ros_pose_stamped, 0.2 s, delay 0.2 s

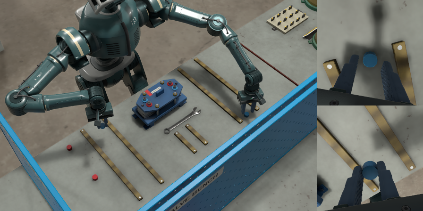R 285 -265 940, 0 0 -100, -41 -91 0, 23. L 616 351 854, 13 -7 -99, -48 -88 0, 36. Base. Camera 1199 -696 2364, -47 39 -80, 64 77 0
right_pose: {position: {x: 0.2850, y: -0.2645, z: 0.9398}, orientation: {x: 0.978, y: -0.208, z: 0.002, w: 0.000}}
right_gripper: {position: 0.0229}
left_pose: {position: {x: 0.6162, y: 0.3506, z: 0.8544}, orientation: {x: 0.967, y: -0.245, z: 0.072, w: 0.019}}
left_gripper: {position: 0.0361}
base: {forward: 0.0000, left: 0.0000, turn_left: 0.000}

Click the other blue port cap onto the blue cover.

right_pose: {position: {x: 0.2920, y: -0.1663, z: 0.9703}, orientation: {x: 0.981, y: -0.196, z: 0.000, w: -0.001}}
right_gripper: {position: 0.0002}
left_pose: {position: {x: 0.6162, y: 0.3509, z: 0.8545}, orientation: {x: 0.967, y: -0.245, z: 0.072, w: 0.019}}
